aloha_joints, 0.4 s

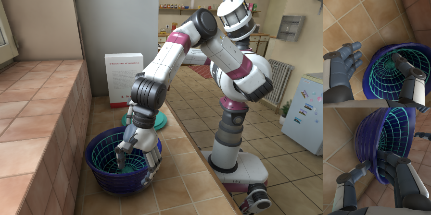R joints 104 -14 71 58 127 31 156, 559 324 132, 12 74 -67, 10 66 74, 12, tips 0 -23 145, 23 7 146, 0 6 146, -23 7 146. L joints 137 3 -51 91 46 -47 93, 520 569 155, 17 17 -97, 93 -35 10, 69, tips 0 44 145, 23 -43 146, 0 -43 146, -23 -43 146. Torso joints 218. Camera 441 964 567, 1 -89 -46, -100 -3 2
[2.389, 0.047, -0.894, 1.580, 0.798, -0.826, 1.621, 0.55, 0.000, 0.044, 0.145, 0.023, -0.043, 0.146, 0.000, -0.043, 0.146, -0.023, -0.043, 0.146, 1.814, -0.251, 1.247, 1.010, 2.223, 0.549, 2.723, 0.10, 0.000, -0.023, 0.145, 0.023, 0.007, 0.146, 0.000, 0.006, 0.146, -0.023, 0.007, 0.146, 0.218]

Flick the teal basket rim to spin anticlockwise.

[2.391, 0.044, -0.885, 1.600, 0.804, -0.808, 1.613, 0.55, 0.000, 0.045, 0.145, 0.023, -0.043, 0.146, 0.000, -0.043, 0.147, -0.023, -0.043, 0.146, 1.817, -0.244, 1.244, 1.023, 2.221, 0.544, 2.728, 0.00, 0.000, -0.007, 0.139, 0.023, -0.002, 0.142, 0.000, -0.001, 0.143, -0.023, -0.001, 0.143, 0.218]
